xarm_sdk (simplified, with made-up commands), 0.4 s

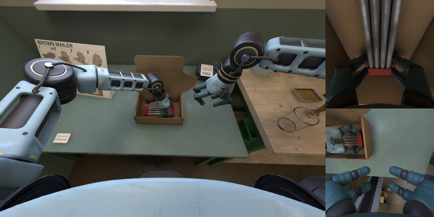R 396 -175 202, 0 14 -99, -5 -99 -14, 33, tips 19 -25 109, 19 25 109, -19 25 109, -19 -25 110. L 468 -36 24, -2 -33 -94, 100 -4 0, 38, tips 19 27 130, 19 -27 131, -19 -32 131, -19 32 131. Base. Head 0 57. Camera 124 -1 583, 54 0 -84, 0 -100 0
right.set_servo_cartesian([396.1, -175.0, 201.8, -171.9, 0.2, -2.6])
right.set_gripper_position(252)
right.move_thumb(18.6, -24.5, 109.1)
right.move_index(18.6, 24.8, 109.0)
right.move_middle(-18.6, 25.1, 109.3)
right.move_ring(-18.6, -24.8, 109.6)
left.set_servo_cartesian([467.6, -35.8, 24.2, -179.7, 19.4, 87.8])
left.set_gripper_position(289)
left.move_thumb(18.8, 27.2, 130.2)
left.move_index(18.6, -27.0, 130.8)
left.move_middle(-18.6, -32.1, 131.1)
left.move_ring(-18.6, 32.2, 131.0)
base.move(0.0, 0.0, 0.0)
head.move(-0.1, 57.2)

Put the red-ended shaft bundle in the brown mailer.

right.set_servo_cartesian([395.9, -175.1, 202.0, -171.9, 0.2, -2.6])
right.set_gripper_position(254)
right.move_thumb(18.6, -24.5, 108.7)
right.move_index(18.6, 24.9, 109.1)
right.move_middle(-18.6, 24.9, 108.8)
right.move_ring(-18.6, -25.0, 109.7)
left.set_servo_cartesian([467.8, -37.4, 22.4, -180.1, 10.1, 87.8])
left.set_gripper_position(486)
left.move_thumb(18.8, 42.7, 130.4)
left.move_index(18.6, -43.9, 131.0)
left.move_middle(-18.6, -45.9, 131.1)
left.move_ring(-18.6, 46.3, 131.0)
base.move(0.0, -0.1, 0.0)
head.move(0.0, 57.2)
